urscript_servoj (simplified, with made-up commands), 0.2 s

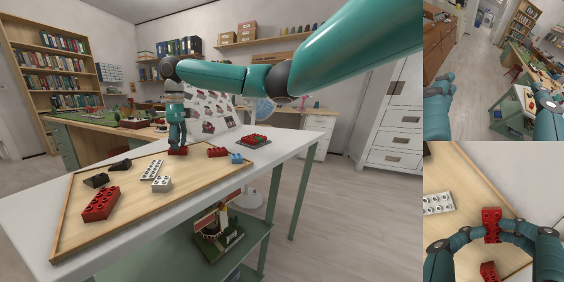R joints 69 57 -38 84 70 -98 81, 560 -300 28, 1 0 -100, 69 -73 1, 19, tips 0 -20 131, 12 16 132, -12 16 132. L joints 1 61 131 144 -55 115 -34, 155 417 380, 93 1 -37, 15 -92 37, 126, tips 0 75 145, 12 -74 147, -12 -74 147. Torso joints 428. Base. Head -45 19. Camera 168 -66 204, 67 -67 -32, -71 -71 0
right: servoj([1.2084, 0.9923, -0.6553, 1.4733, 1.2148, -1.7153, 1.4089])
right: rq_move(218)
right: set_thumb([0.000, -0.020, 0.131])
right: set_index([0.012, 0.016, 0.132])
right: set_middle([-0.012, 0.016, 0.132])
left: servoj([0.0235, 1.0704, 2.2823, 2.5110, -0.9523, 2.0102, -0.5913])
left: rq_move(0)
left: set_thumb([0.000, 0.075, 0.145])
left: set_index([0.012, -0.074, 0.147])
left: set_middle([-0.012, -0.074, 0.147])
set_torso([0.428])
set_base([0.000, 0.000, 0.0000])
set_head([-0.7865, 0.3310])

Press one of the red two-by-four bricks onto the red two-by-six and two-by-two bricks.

right: servoj([1.2079, 0.9918, -0.6562, 1.4726, 1.2148, -1.7148, 1.4087])
right: rq_move(248)
right: set_thumb([0.000, -0.017, 0.127])
right: set_index([0.012, 0.013, 0.129])
right: set_middle([-0.012, 0.014, 0.129])
